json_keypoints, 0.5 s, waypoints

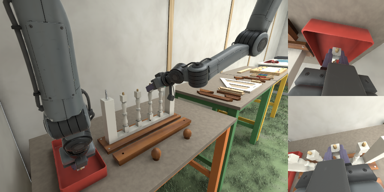R 436 38 237, 87 0 -50, 0 -100 0, 25. L 357 460 53, 50 -3 -87, 6 100 0, 25. Base. Camera -111 524 451, 74 -59 -33, -63 -78 -2
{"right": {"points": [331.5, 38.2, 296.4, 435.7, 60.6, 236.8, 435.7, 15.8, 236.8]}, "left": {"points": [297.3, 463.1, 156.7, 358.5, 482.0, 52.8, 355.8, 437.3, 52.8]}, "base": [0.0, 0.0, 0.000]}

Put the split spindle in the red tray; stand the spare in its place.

{"right": {"points": [331.1, 38.3, 290.9, 435.3, 48.4, 231.3, 435.3, 28.4, 231.4]}, "left": {"points": [297.7, 463.1, 128.7, 358.2, 469.0, 24.8, 356.8, 449.1, 24.7]}, "base": [0.1, 0.2, 0.000]}
